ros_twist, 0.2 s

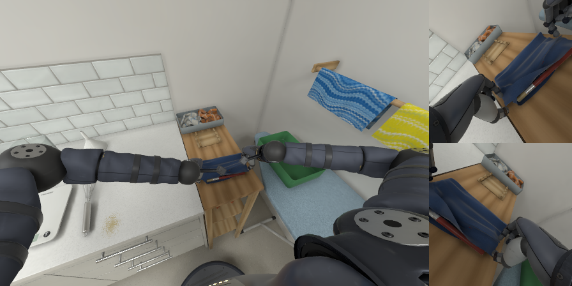R 468 -313 941, 0 0 -100, 100 -1 0, 16, tips 15 25 124, 15 69 125, 7 44 74, -10 41 66, -21 39 60. L 480 -86 940, 0 0 -100, -95 30 0, 13, tips 15 -27 125, 16 -66 125, 6 -44 74, -10 -40 66, -21 -39 60. Base. Head -20 46. Camera 126 -28 1511, 66 -24 -72, -34 -94 0

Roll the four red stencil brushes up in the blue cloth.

right_twist: {linear: {x: -0.001, y: 0.003, z: -0.046}, angular: {x: 0.00, y: 0.00, z: 0.00}}
right_gripper: {position: 0.016}
right_thumb: {thumb_x: 0.000, thumb_y: 0.000, thumb_z: 0.000}
right_index: {index_x: 0.000, index_y: 0.000, index_z: 0.000}
right_middle: {middle_x: 0.000, middle_y: 0.000, middle_z: 0.000}
right_ring: {ring_x: 0.000, ring_y: 0.000, ring_z: 0.000}
right_little: {little_x: 0.000, little_y: 0.000, little_z: 0.000}
left_twist: {linear: {x: -0.002, y: 0.000, z: -0.042}, angular: {x: 0.00, y: 0.00, z: 0.00}}
left_gripper: {position: 0.013}
left_thumb: {thumb_x: 0.000, thumb_y: 0.000, thumb_z: 0.000}
left_index: {index_x: 0.000, index_y: 0.000, index_z: 0.000}
left_middle: {middle_x: 0.000, middle_y: 0.000, middle_z: 0.000}
left_ring: {ring_x: 0.000, ring_y: 0.000, ring_z: 0.000}
left_little: {little_x: 0.000, little_y: 0.000, little_z: 0.000}
cmd_vel: {linear: {x: 0.000, y: 0.000}, angular: {z: 0.00}}
head: {pan: 0.00, tilt: 0.00}
